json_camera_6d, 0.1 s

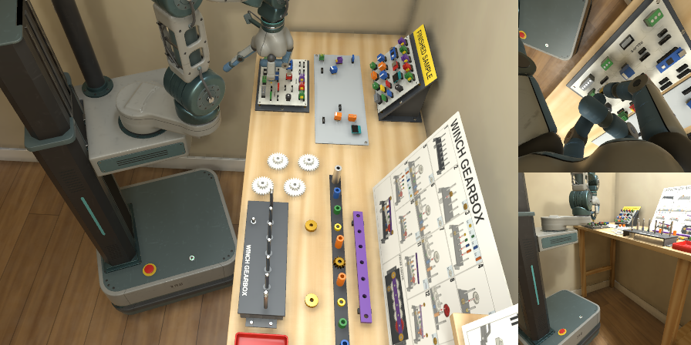R 36 -277 1259, 1 59 81, 100 5 -5, 84, tips 0 -126 136, 10 0 154, 0 -23 110, -10 0 154. Base. Camera 1725, -1 -59 -81
{"arm": {"position": [0.036, -0.277, 1.259], "rotation": [0.066, -0.804, 0.591, 0.998, 0.047, -0.048], "gripper": 0.084, "thumb": [0.000, -0.126, 0.136], "index": [0.010, 0.000, 0.154], "middle": [0.000, -0.023, 0.110], "ring": [-0.010, 0.000, 0.154]}, "base": [0.000, 0.000, 0.000]}

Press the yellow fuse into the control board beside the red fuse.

{"arm": {"position": [0.036, -0.271, 1.268], "rotation": [0.065, -0.805, 0.590, 0.998, 0.048, -0.044], "gripper": 0.084, "thumb": [0.000, -0.126, 0.136], "index": [-0.004, 0.000, 0.145], "middle": [0.000, -0.023, 0.110], "ring": [0.004, 0.000, 0.145]}, "base": [0.000, 0.000, 0.000]}
